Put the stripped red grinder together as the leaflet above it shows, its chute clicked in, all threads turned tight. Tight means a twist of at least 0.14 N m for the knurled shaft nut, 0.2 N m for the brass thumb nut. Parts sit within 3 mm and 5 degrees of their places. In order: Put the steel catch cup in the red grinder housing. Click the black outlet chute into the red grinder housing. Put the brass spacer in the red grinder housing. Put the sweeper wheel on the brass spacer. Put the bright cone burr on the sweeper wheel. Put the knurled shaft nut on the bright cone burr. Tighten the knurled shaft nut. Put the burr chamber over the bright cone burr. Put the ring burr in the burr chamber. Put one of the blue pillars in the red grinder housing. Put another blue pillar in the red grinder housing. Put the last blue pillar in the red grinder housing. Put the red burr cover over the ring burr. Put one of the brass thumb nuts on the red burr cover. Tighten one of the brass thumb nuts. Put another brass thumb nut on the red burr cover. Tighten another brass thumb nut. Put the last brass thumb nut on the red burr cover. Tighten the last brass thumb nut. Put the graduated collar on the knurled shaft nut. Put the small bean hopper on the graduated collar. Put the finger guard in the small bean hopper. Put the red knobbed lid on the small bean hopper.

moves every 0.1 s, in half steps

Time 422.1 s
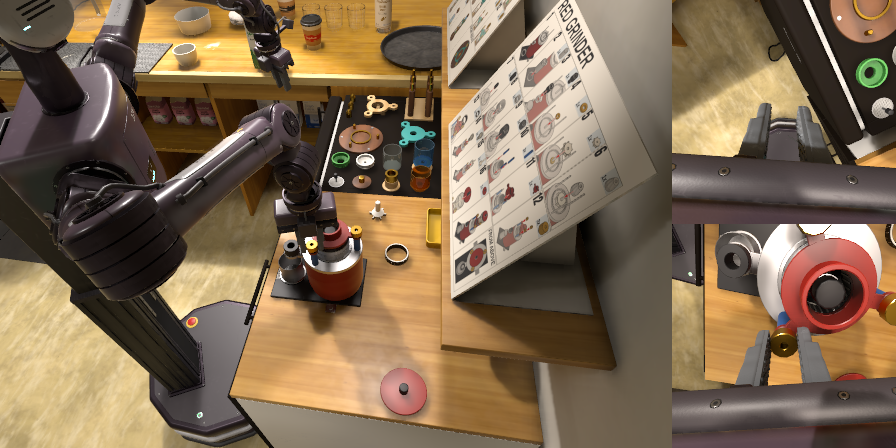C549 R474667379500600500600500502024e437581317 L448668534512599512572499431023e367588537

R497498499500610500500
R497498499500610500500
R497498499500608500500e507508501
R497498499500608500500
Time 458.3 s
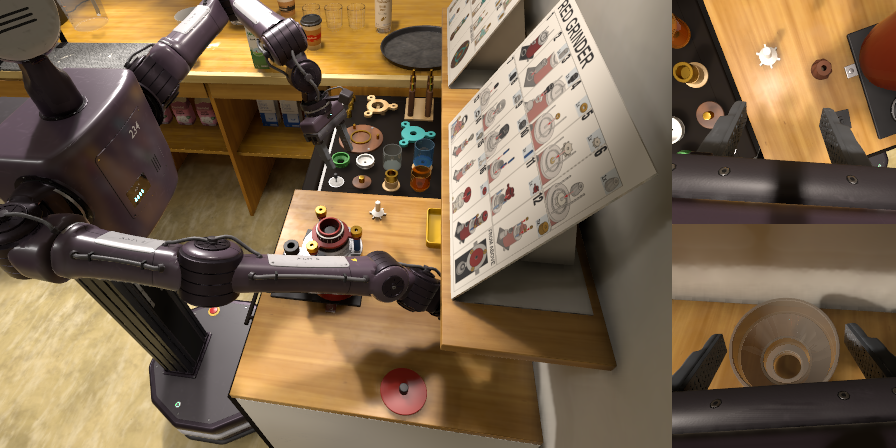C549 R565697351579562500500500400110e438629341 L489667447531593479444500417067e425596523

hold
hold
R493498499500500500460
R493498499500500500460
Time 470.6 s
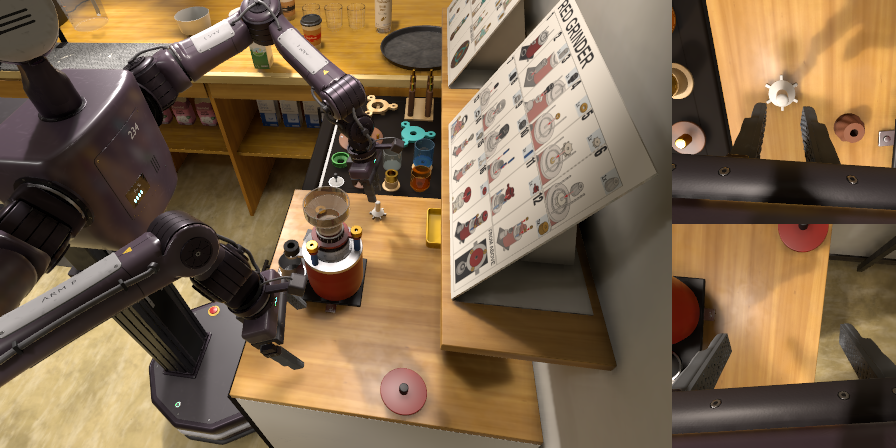C549 R470668333538593501500501400100e387596285 L509695441519598493466500406031e448601498

hold
hold
L501514504
L505528502
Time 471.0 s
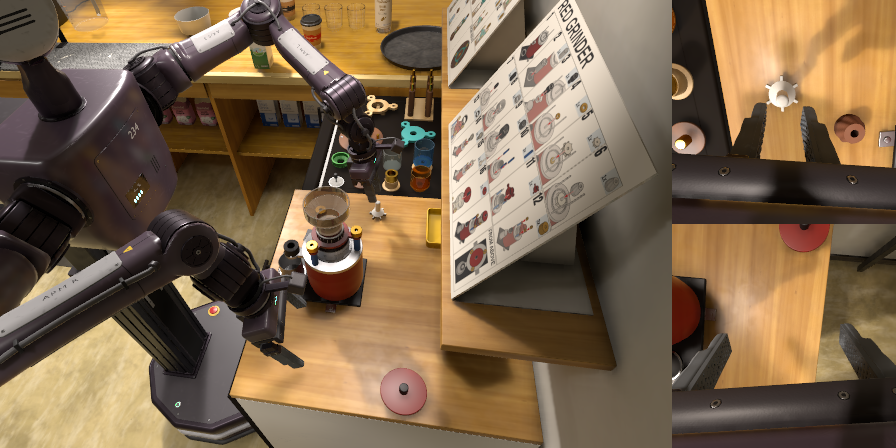C549 R470668333538593501501501400100e387596285 L510696442519598493466500406031e448602497

L507534501
L504532500
L503524501
L500516500
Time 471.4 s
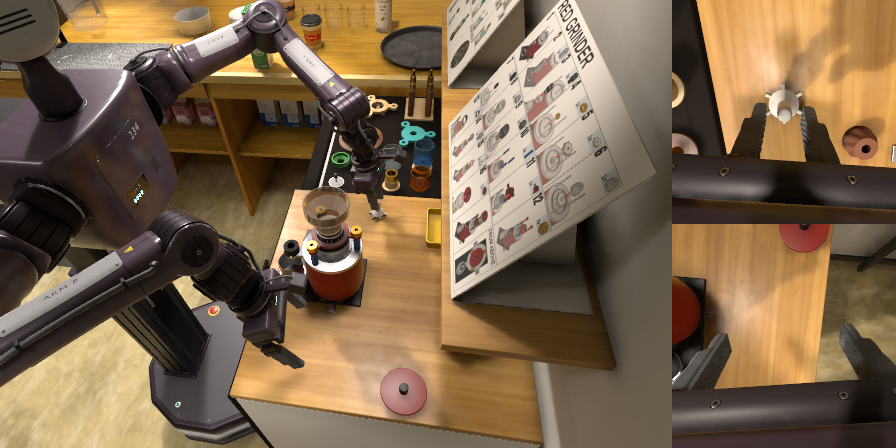C549 R470668333538593501501501400100e387596285 L511703441519598493466500406031e450605496

L500508500
hold
L498498501499500498500
L496498501499500498469
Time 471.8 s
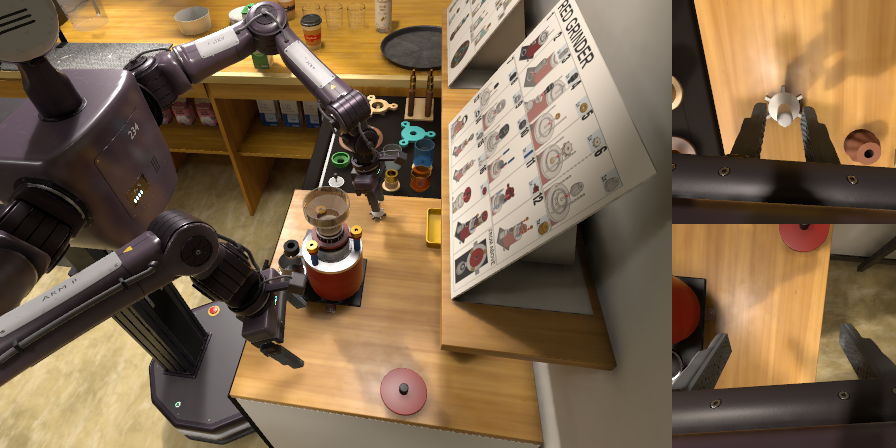C549 R470668333538593501501501400100e387596285 L512705441520598493466500406031e450606495

hold
hold
hold
hold
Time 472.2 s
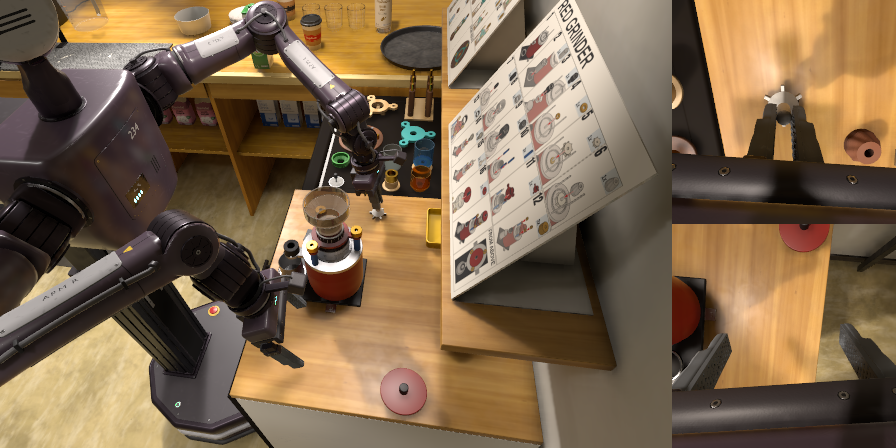C549 R470668333538593501501501400100e387596285 L512705441520598493466500406013e450606496

hold
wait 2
L498482501e503490490
L497462499e499478492
L491438489
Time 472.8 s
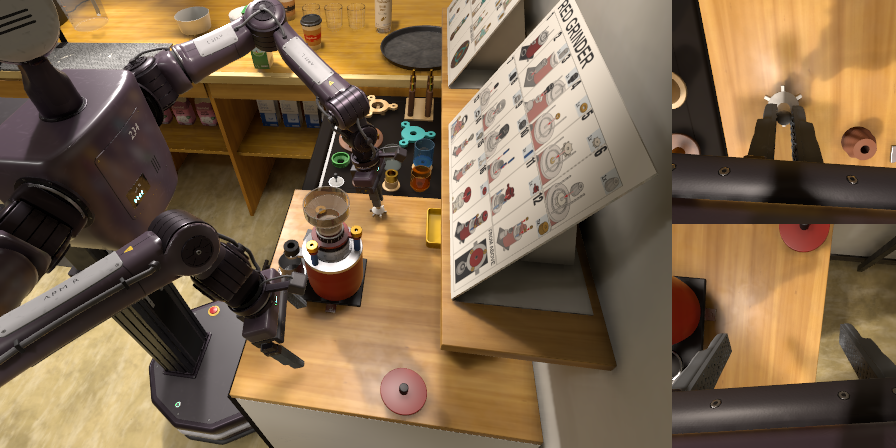C549 R470668333538593501501501400100e387596285 L512701441520598493466500406012e449603496

L484422476
L478414466
L474412457
L472410453
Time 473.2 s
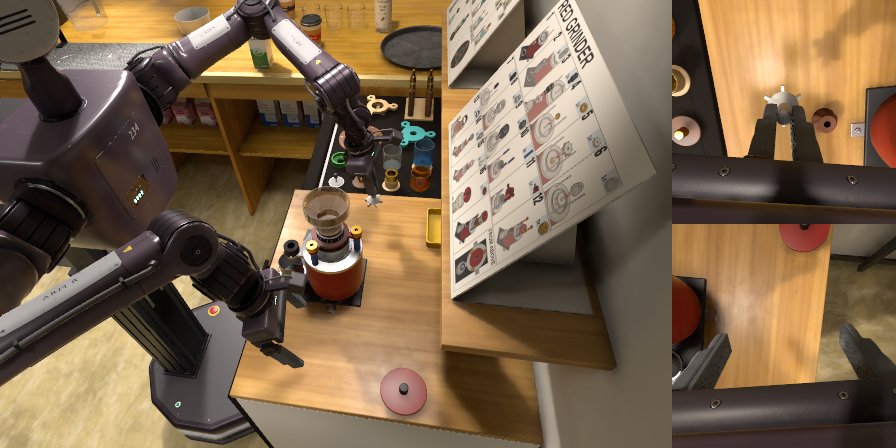C549 R470668333538593501501501400100e387596285 L508683434520598493466500406012e447595495

L472410453
L471410456501500502500e495452465
L471410456e487438458
L473410455e479430453
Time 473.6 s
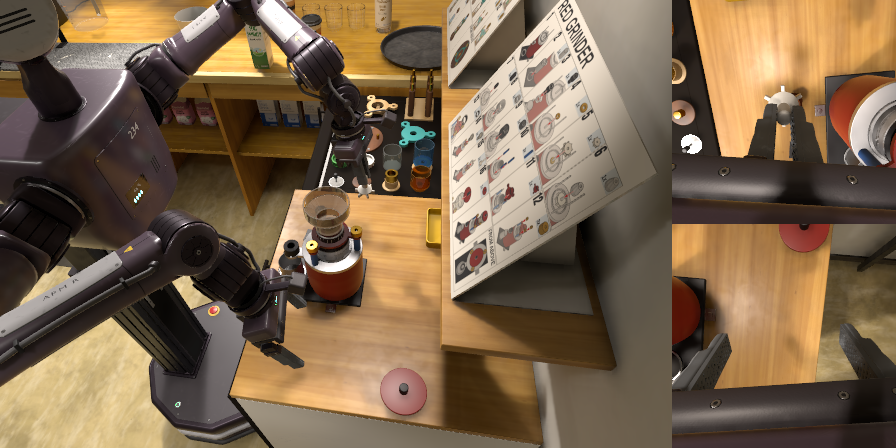C549 R470668333538593501500501400100e387596285 L502663424520598493466500406012e445584489

L472410453e476436451
L472410453e472440451
L470412454e468442448
L470414452e462442444
